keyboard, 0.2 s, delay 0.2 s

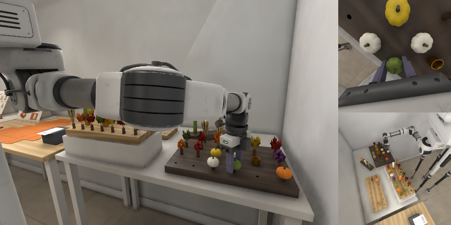R 209 326 525, -1 100 1, 80 0 60, 40. Base. Camera 382, -1 23 97, 100 5 0

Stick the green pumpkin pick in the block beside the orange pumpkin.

> r12 x6
